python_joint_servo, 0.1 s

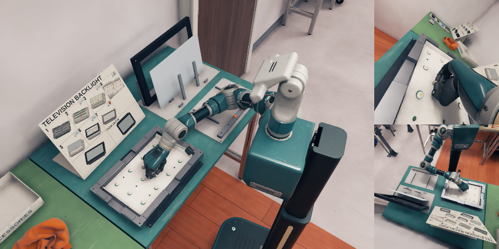R joints 50 33 -69 109 57 -49 0, 462 88 22, 7 18 -98, 37 91 19, 0, tips 17 37 104, 19 54 108, 6 44 67, -9 40 59, -21 39 53. Torso joints 702. Base. Camera 28 692 1205, 28 -59 -76, -91 -42 -1
arm.servo_j([0.864, 0.572, -1.209, 1.908, 0.999, -0.864, 0.004])
arm.gripper.move(0.000)
arm.move_thumb(0.017, 0.037, 0.104)
arm.move_index(0.019, 0.054, 0.108)
arm.move_middle(0.006, 0.044, 0.067)
arm.move_ring(-0.009, 0.040, 0.059)
arm.move_little(-0.021, 0.039, 0.053)
torso.move(0.702)
base.move(0.000, 0.000, 0.000)

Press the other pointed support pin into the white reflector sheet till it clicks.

arm.servo_j([0.869, 0.569, -1.210, 1.913, 0.998, -0.881, 0.013])
arm.move_thumb(0.017, 0.035, 0.104)
arm.move_index(0.019, 0.055, 0.108)
arm.move_middle(0.006, 0.044, 0.068)
arm.move_ring(-0.010, 0.040, 0.060)
arm.move_little(-0.020, 0.039, 0.054)
